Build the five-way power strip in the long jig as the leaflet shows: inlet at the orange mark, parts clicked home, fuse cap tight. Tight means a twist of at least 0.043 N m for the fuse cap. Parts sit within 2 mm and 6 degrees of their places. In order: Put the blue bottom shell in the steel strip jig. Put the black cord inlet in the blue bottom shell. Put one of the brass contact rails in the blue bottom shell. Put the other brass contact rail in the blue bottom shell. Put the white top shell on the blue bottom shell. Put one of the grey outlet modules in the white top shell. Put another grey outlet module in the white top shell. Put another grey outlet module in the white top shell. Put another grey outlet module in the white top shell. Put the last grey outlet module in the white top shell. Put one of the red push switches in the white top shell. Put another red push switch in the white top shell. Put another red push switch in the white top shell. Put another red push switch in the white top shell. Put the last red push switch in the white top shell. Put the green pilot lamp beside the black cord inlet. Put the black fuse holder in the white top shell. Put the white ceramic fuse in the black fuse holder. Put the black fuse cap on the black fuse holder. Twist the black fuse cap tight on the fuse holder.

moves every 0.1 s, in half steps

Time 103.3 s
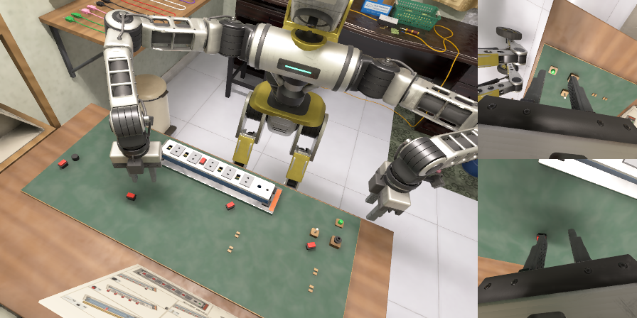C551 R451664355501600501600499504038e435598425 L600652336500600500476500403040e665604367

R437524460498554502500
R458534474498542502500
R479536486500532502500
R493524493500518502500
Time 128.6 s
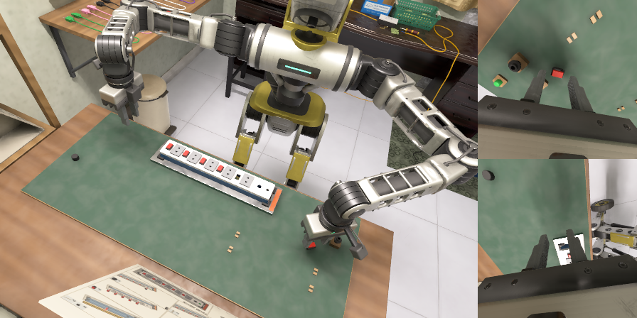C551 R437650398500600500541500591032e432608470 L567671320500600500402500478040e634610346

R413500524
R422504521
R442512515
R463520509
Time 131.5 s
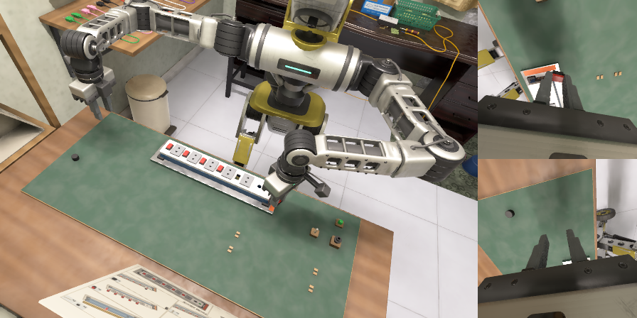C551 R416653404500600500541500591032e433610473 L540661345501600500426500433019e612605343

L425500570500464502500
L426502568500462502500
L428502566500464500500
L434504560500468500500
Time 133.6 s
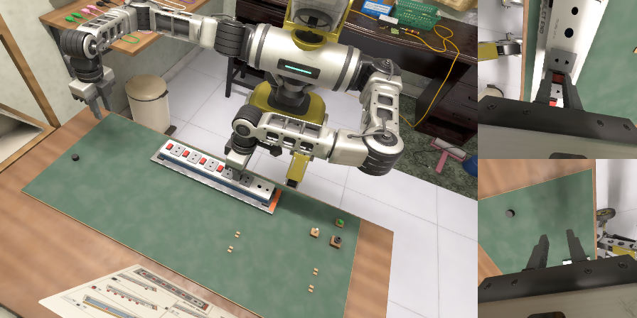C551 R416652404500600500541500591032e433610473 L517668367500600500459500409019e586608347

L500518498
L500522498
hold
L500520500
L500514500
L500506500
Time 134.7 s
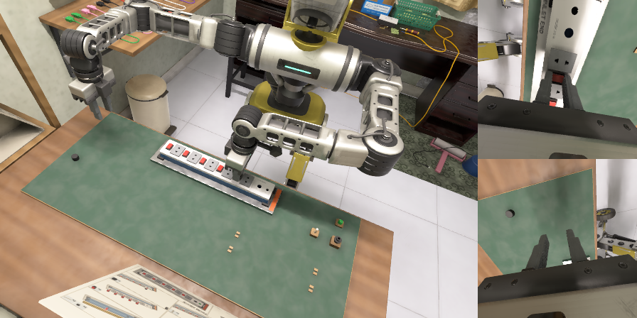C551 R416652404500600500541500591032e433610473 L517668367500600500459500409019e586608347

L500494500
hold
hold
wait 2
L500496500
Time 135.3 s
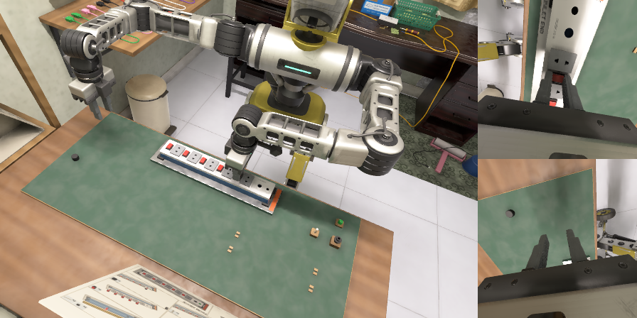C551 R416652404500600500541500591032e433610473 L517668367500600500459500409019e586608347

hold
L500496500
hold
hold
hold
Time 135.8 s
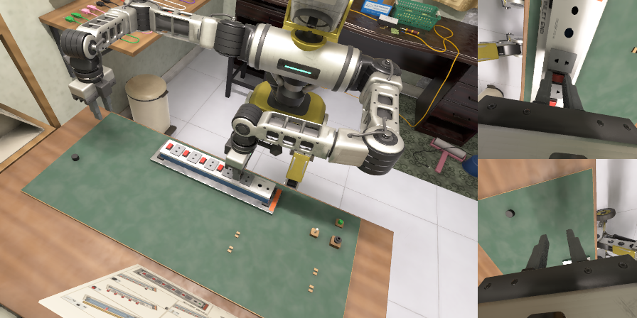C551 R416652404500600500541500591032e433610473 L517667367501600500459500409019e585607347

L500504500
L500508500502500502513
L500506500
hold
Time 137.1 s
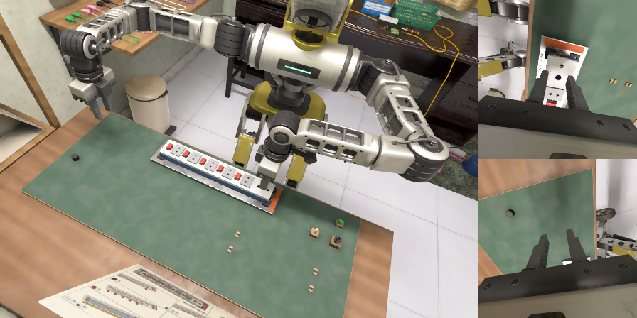C551 R416652404500600500541500591032e433610473 L538663359499600500459500409032e609606343

L596500464500500498500e602496507
Re500500500 L596500464e599494515
L593502466e594498523
L593502466e596500531
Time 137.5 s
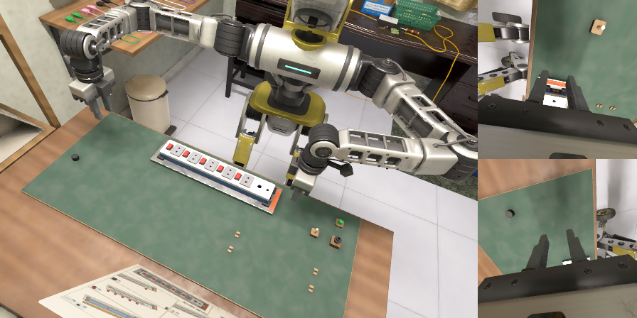C551 R416653404500600500541500591032e433610473 L559664351499600500459500409032e632605346

L594500464
L594500464
L594504464
L587516468
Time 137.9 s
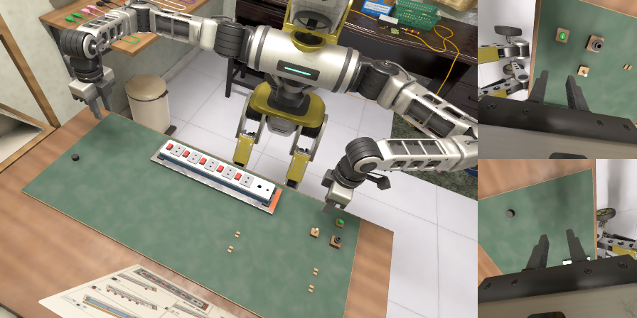C551 R416652404500600500541500591032e433611473 L580664343499600500459500409032e651606355

L575526473
L548534480
L525536490e515506511
L508524497
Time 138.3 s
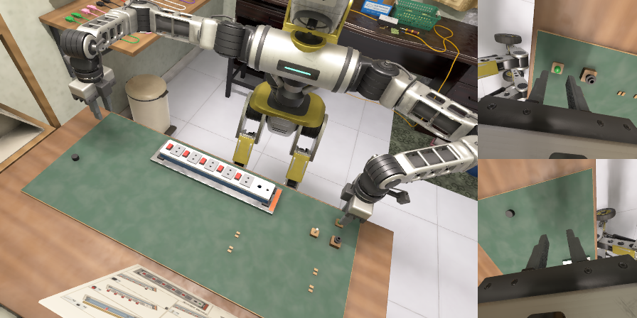C551 R416652404500600500541500591032e433610473 L592671339500600500459500409032e660609362

hold
L500502500
hold
L500502500
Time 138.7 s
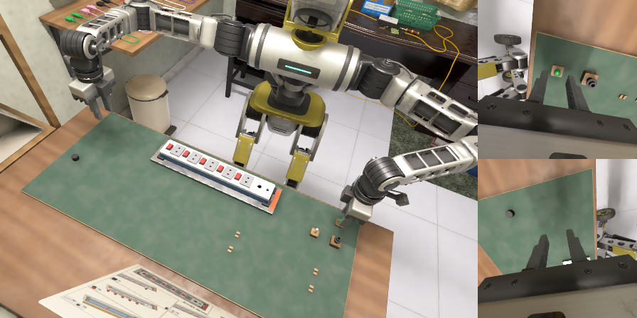C551 R416652404500600500541500591032e433610473 L592672339500600500459500409032e660609362

L498518500
L498534502
L500526502
L500510500
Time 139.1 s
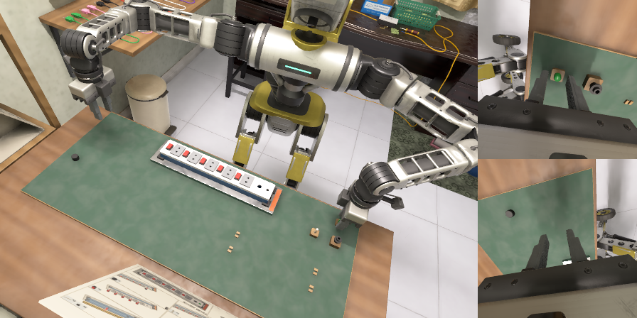C551 R416652404500600500541500591032e433610473 L592677339500600500459500409032e659611361

hold
hold
L500500500500500500468
hold
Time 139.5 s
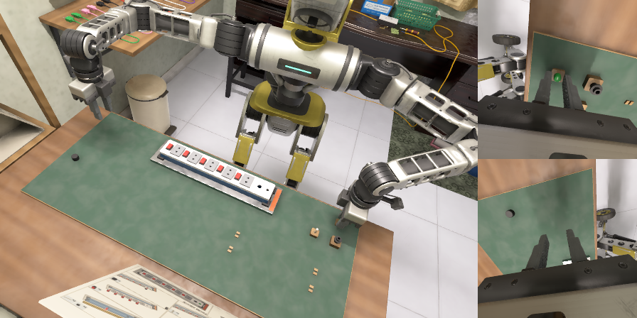C551 R416652404500600500541500591032e433610473 L592677339500600500459500409012e659611361

hold
hold
L500496500
L498474500
L490450503
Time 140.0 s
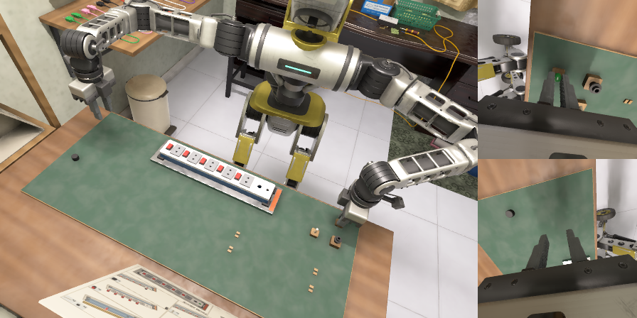C551 R416652404500600500541500591032e433610473 L592676339500600500459500409011e660610361

L465440513
L436442522
L417458527e436474454
L409478532e418482450
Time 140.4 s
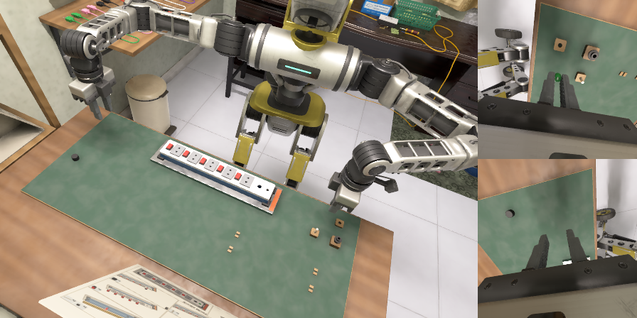C551 R416653404500600500541500591032e433610473 L579663343500600500459500409011e650606354

L405490534e412490454
L403498533
L403500533
L403498533
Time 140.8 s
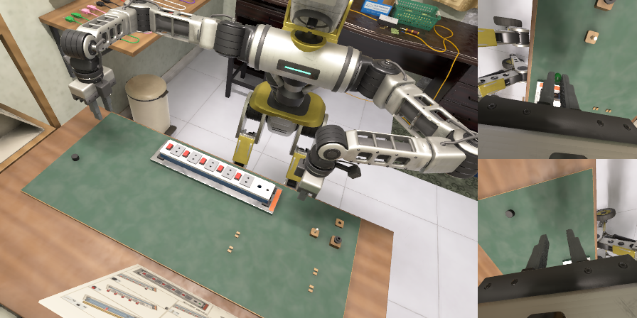C551 R416652404500600500541500591032e433610473 L558662351500600500459500409011e630604345

L409502532
L417504529
L438514520
L463524513
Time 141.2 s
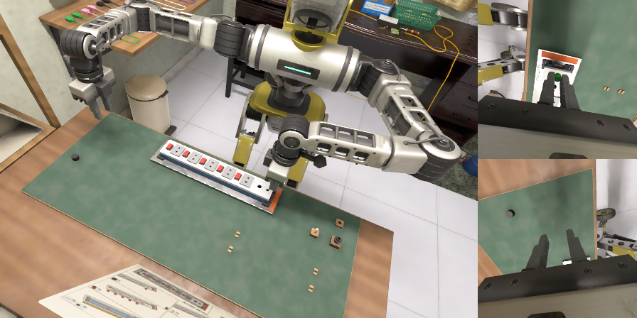C551 R415652404500600500541500591032e433610473 L540663357501600500459500409011e611605343

L486518505
L496506502
hold
hold
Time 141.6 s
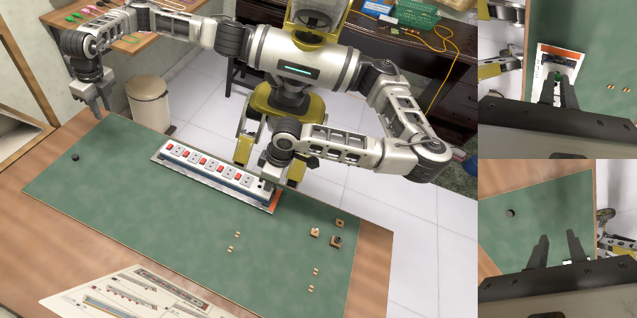C551 R416652404500600500541500591032e433610473 L538665358500600500459500409011e609606343

L502504500
L502506500
L502510500
L500510500
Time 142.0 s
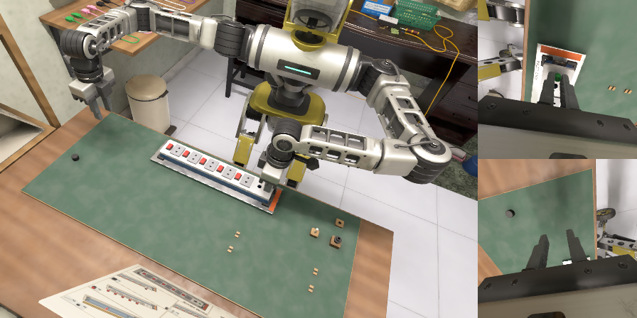C551 R416652404500600500541500591032e433610473 L538667358500600500459500409011e609607343

L500508500
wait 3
L500502500
L500504500
L500508500
L500514500
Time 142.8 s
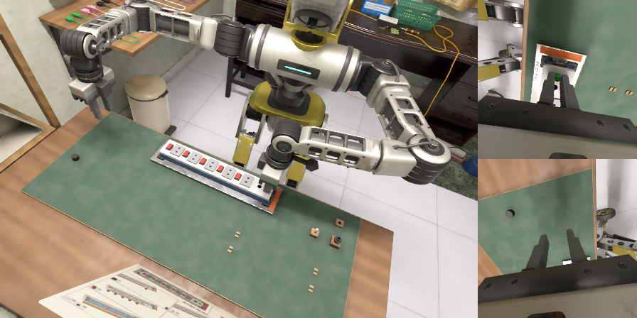C551 R416652404500600500541500591032e433610473 L538668358500600500459500409011e609607343

L500518500
L500522500
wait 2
L502512500
L502506500
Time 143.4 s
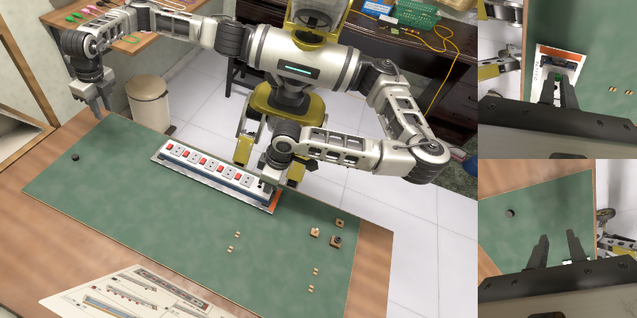C551 R416652404500600500541500591032e433610473 L538668358500600500459500409011e609608343

L502502500
hold
L500500500
L500498500
L500496500
hold
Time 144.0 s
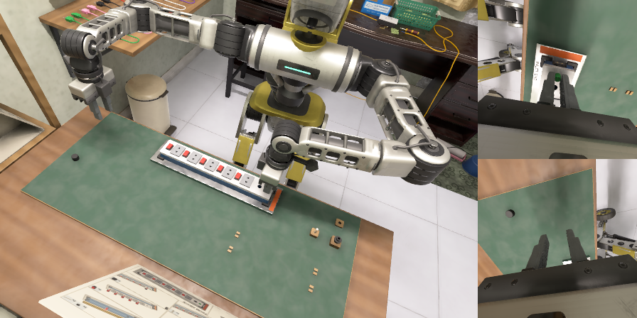C551 R416652404500600500541500591032e433610473 L538668358500600500459500409011e609608343

L500496500
hold
hold
hold
L500502500
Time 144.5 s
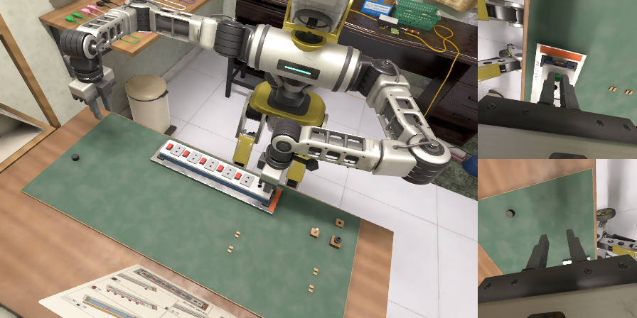C551 R416652404500600500541500591032e433610473 L538668358500600500459500409011e609607343

L502504500500500500514
L500504500
L500502500
hold
L502498500
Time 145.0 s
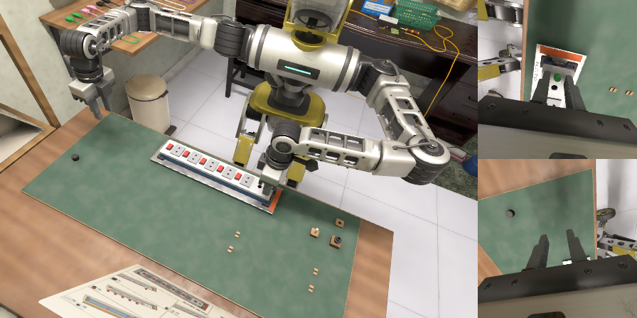C551 R416652404500600500541500591032e433610473 L538668358500600500459500409025e609608343

L509480495500498500500
L517464488500496500500
L543470470500492500500
L569488452500490500500e574488507
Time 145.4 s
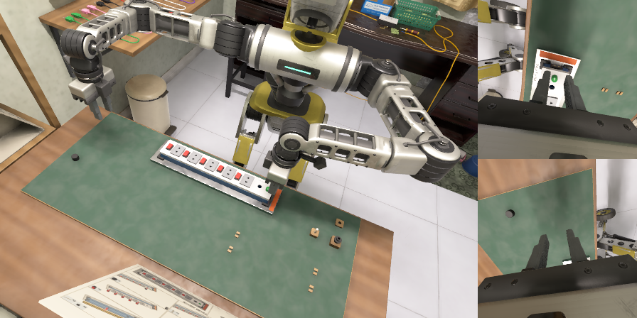C551 R415652404500600500541500591032e433610473 L543663354500600500462500407025e615605343

L579498443500488500500
L580500441500488500507
L581500443500488500500
L581500443500488500500
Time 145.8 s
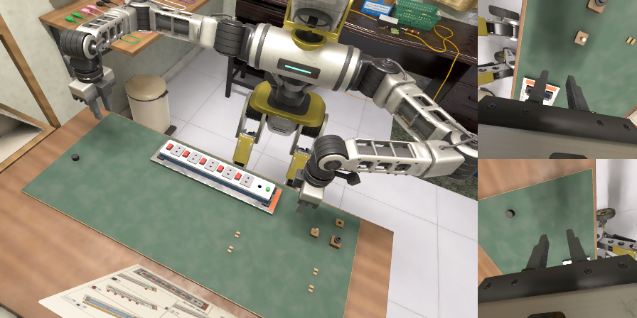C551 R416652404500600500541500591032e433610473 L561662342499600500471500404032e633605346

L581500443500488498500
L579502443500488498500
L575506447500488500500
L569514452498490500500
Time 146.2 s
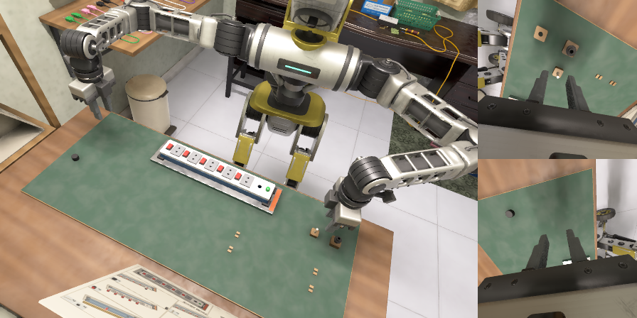C551 R416652404500600500541500591032e433610473 L576663331499600501479500402032e647606352

L547524466498492498500
L526530480500494498500
L509520493500496500500
L502506498
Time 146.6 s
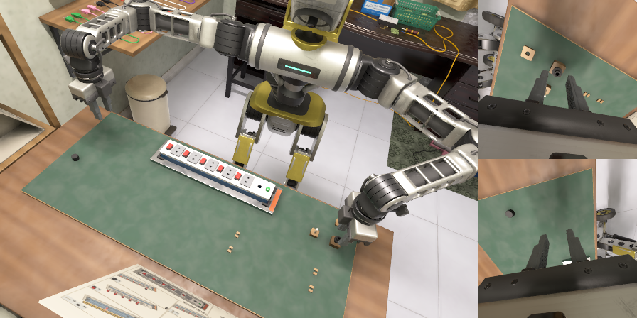C551 R416652404500600500541500591032e433610473 L585668324500600500484500401032e651609355

L500500500
hold
L500502500
L498516500
L498530500e498506498
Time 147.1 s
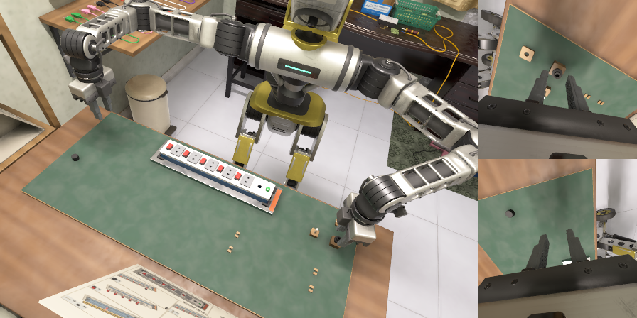C551 R416652404500600500541500591032e433610473 L585671324500600500484500401032e651609354

L498524500e496502498
L500510500
hold
hold
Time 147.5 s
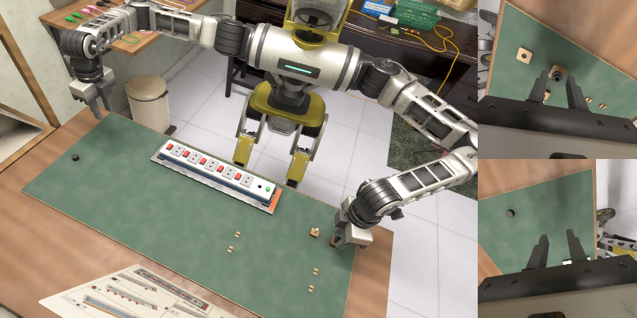C551 R416652404500600500541500591032e433610473 L585673324500600500484500401032e650609354

L500500500500500500468
hold
hold
hold
L500496502
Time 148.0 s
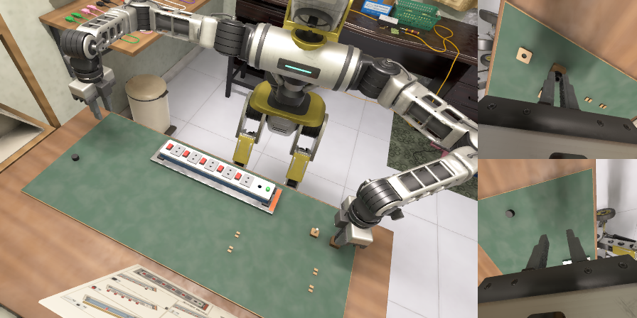C551 R416652404500600500541500591032e433610473 L585673324500600500484500401010e650609354

L500474502
L496448504
L476434516
L455432530
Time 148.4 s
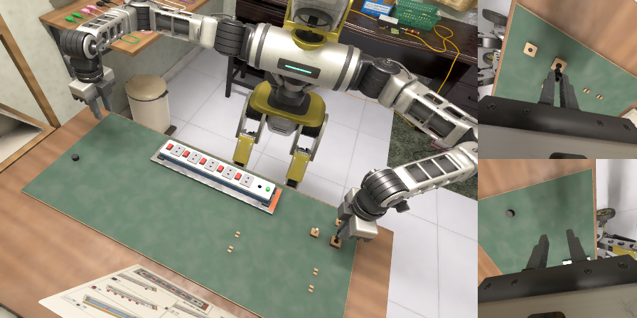C551 R416652404500600500541500591032e433610473 L584665325500600500485500401010e650606354

L436448542
L423468551
L417486557e436482472
L417494557
